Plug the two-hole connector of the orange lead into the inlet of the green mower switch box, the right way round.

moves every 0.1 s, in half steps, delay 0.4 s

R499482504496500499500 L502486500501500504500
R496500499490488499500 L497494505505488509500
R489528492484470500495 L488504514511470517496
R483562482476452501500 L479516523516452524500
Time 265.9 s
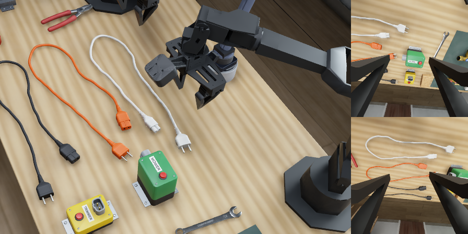C552 R493689471500600501563501423066 L528696416501600500563499422066

R478578477470440500495 L474520528518442530497
R478592471468434501500 L472522530521440531500
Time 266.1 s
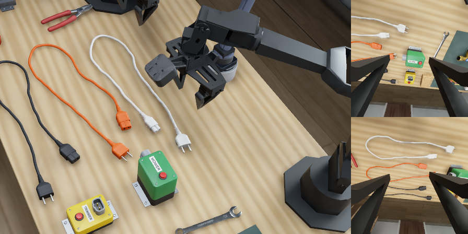C552 R493689471500600501563501423066 L528696416501600500563499422066

R479600467468430501495 L470524533521440531496
R481616464472430500500 L470526533521440531500
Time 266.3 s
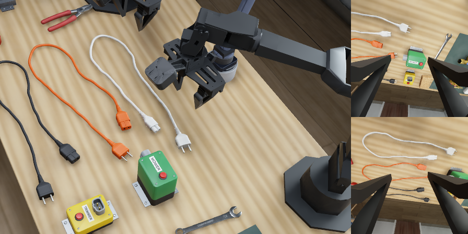C552 R492695469499600500570501429061 L527699417499600502569502428062

R482632462476430500495 L468524531519440532496
R482636462476430500500 L468526531519440532500
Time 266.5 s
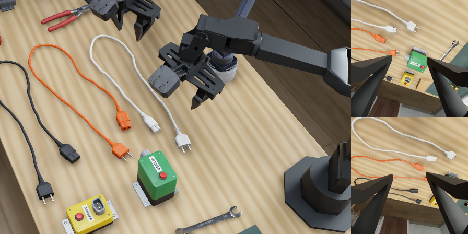C552 R491703467500600495581497442056 L524702419492600505580509441059

R484636462478430501495 L468528529519440532496
R487632468478430501500 L468536529518442530500
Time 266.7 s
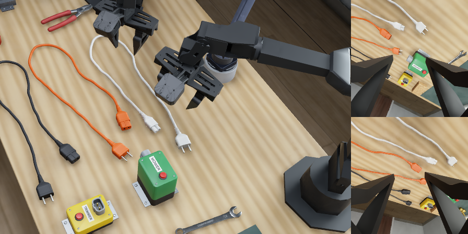C552 R489714464501599489591494459051 L522707421485599508588517456055

R490618475478430501495 L470546527516444526497
R491594483478440499500 L473544524513452520500
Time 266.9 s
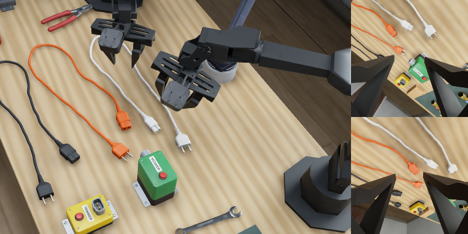C552 R489722462503599485596493473046 L520710423479597509592523468051

R495568491482454501500 L479536519510464515500
R495540495488472500500 L484526514505478509500
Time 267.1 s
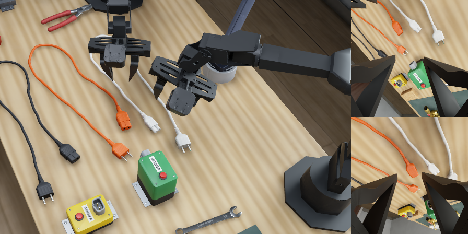C552 R487735458507597479600492499041 L516715426470595509595531490047

hold
hold
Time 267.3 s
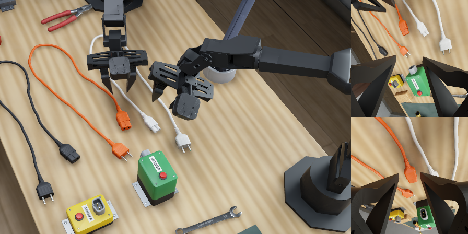C552 R487744456512596475598493519036 L514719428462592508593537507044

hold
R498500498498500498497
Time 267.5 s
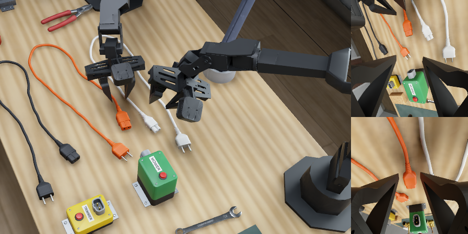C552 R486750456515595473595495532036 L512722429459591506590540517044

R498510498496500499500
R497522496494500501496
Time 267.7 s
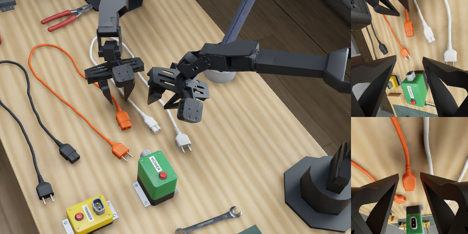C552 R486751455516595472593495536036 L512723429458590505589541520044

R501530496492500501500
R505532493494500501496
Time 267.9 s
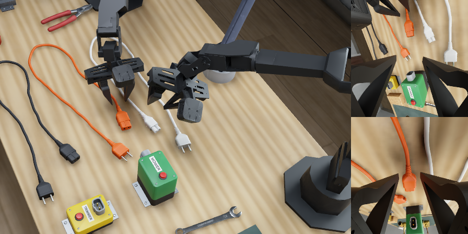C552 R486751455516595472593495536036 L512723429457590505589541520044

R508520487494498501500
R507508481494498499500
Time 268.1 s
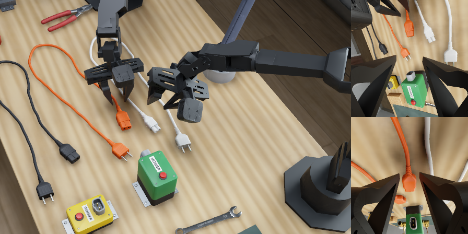C552 R486752455516594471593495536030 L512723429457590505589541520044

hold
R504490483494500499500
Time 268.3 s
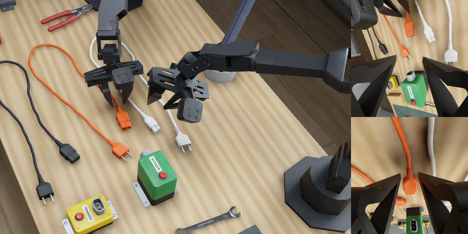C552 R486755455516594470593496536026 L512723429457590505589541520044

R502486484
R502484486494500501475
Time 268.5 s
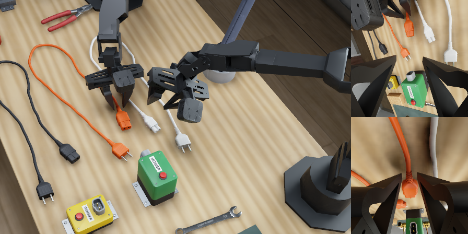C552 R486757455516594469593496536026 L512723429457590505589541520044

R502486486
hold
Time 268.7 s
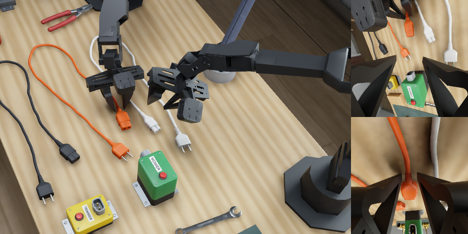C552 R487758454516594469593496537026 L512723429457590505589541520044

hold
hold
R502486486494502499500
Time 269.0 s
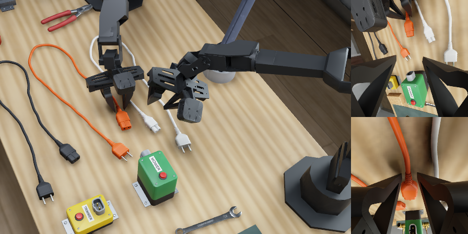C552 R487758454516594469593496537026 L512723429457590505589541520044

hold
hold
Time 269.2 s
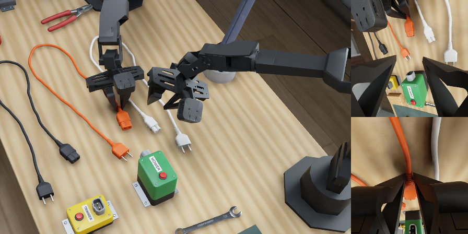C552 R487758454516594469593497537012 L512723429457590505589541520044

hold
R504460485505500479500 L491506509503492508500
R507434481514498460500 L484516516506484511500
R508416475520496444500 L479524525508478513500
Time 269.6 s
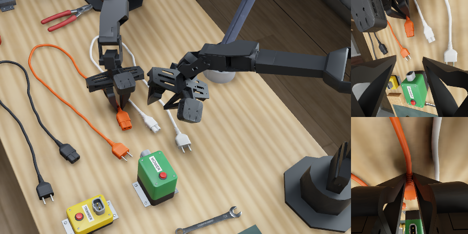C552 R487758454516594469593497537011 L512723429458590505589541520044

R510416470521496436500 L476528528510478513500
R513428468522496432500 L473532526508480513500
R515440467522494432500 L471534524508482513500
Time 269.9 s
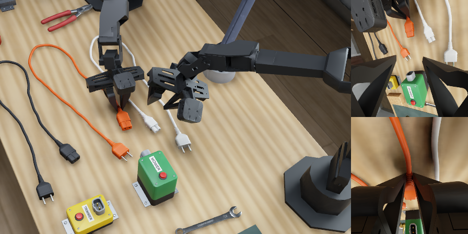C552 R487758454517594469593495537011 L511724429457590505589541521044

R515450467522494432500 L465530523506482513500
R516458469524496432500 L461524524508484515500
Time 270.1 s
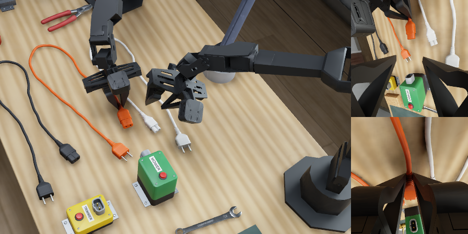C552 R488753453530592476591480537011 L510725431454589504586543528044

R514462470524496432500 L464516519
R510466472523496434500 L470506516504494512500
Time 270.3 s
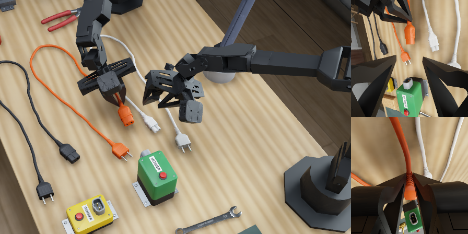C552 R489748451545587482586463536011 L508728433451587503582545535044

R507468477518496445500 L478500513503496508500
R505472481512496458500 L481496511
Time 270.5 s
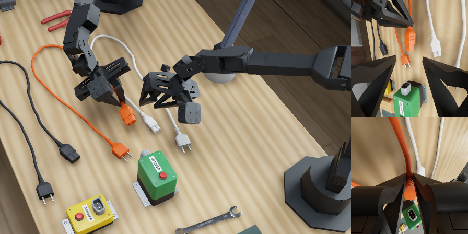C552 R490746450557581487579450534011 L506730434449586503580546539044

L485492510
hold
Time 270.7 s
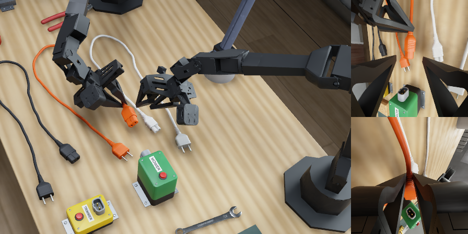C552 R491744448570571494569434531011 L504733435447585501577547544044

hold
hold
